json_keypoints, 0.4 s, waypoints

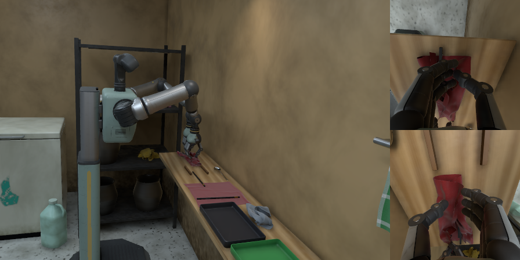R 509 8 58, 0 0 -100, -100 1 0, 25, tips 0 -22 145, 23 20 147, 0 21 146, -23 20 147. L 539 200 46, 0 -1 -100, 100 -2 0, 0, tips 0 6 143, 23 -3 144, 0 -11 147, -23 -2 144. Base. Camera -91 -1903 691, 29 93 -23, 96 -29 6
{"right": {"points": [509.5, 7.6, 177.5, 531.5, 7.3, 57.4, 486.5, 7.8, 57.6], "thumb": [0.0, -22.2, 144.8], "index": [23.0, 20.3, 146.7], "middle": [0.0, 20.6, 146.5], "ring": [-23.0, 20.3, 146.9]}, "left": {"points": [538.7, 200.7, 165.6, 549.2, 199.6, 45.6, 529.2, 200.0, 45.6], "thumb": [0.0, 5.5, 142.9], "index": [23.0, -2.8, 143.9], "middle": [0.0, -10.6, 147.1], "ring": [-23.0, -2.4, 143.9]}, "base": [0.0, 0.0, 0.000]}

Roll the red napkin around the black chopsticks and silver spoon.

{"right": {"points": [505.2, 0.5, 164.1, 521.5, -4.4, 43.5, 481.0, 5.0, 44.9], "thumb": [0.0, -20.7, 144.8], "index": [23.0, 18.7, 146.7], "middle": [0.0, 19.1, 146.5], "ring": [-23.0, 18.8, 146.9]}, "left": {"thumb": [0.0, 0.1, 140.5], "index": [23.0, -3.0, 143.9], "middle": [0.0, -2.5, 144.1], "ring": [-23.0, -2.5, 143.9]}}
